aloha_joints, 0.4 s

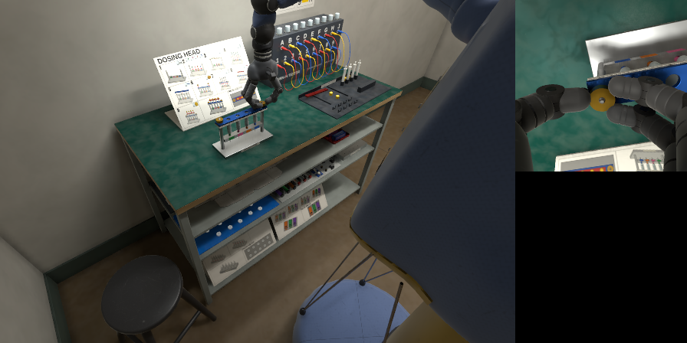R joints 107 29 -110 110 -74 9 99, 713 -94 939, 0 0 -100, 34 94 0, 16, tips 0 -22 158, 15 16 160, -15 17 160. Torso joints 670. Base. Camera 25 554 1474, 54 -49 -68, -67 -74 -1
[1.861, 0.511, -1.921, 1.914, -1.296, 0.164, 1.729, 0.10, 0.000, -0.022, 0.158, 0.015, 0.016, 0.160, -0.015, 0.017, 0.160, 0.670, 0.000, 0.000, 0.000]

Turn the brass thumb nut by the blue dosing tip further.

[1.914, 0.495, -1.999, 1.917, -1.229, 0.193, 1.092, 0.16, 0.000, -0.027, 0.158, 0.015, 0.021, 0.160, -0.015, 0.022, 0.160, 0.669, 0.000, 0.000, 0.000]
